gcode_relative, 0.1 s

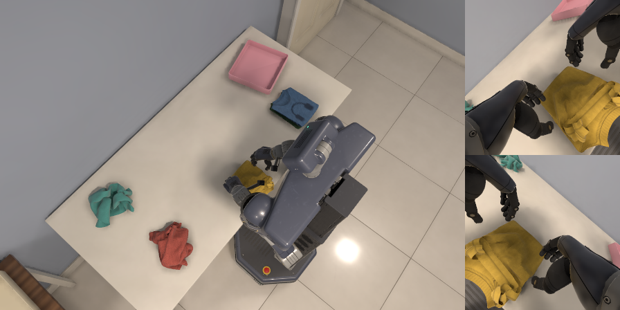R 259 -80 93, -11 11 -99, 96 26 -7, 47, tips 15 16 124, 21 78 125, 4 78 126, -13 78 122, -28 80 110. L 264 83 95, -11 -11 -99, -94 34 6, 47, tips 15 -16 124, 21 -78 125, 4 -78 125, -13 -78 121, -28 -80 109. Base. Camera -60 551 1747, 25 -32 -91, -75 -66 2

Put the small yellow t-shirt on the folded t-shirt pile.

T1 G91 G1 X17.2 Y-0.9 Z0.6 A0.3 B-1.0 C0.0 S47.2
T2 G91 G1 X17.0 Y-0.1 Z0.6 A-0.4 B-1.1 C0.0 S46.9
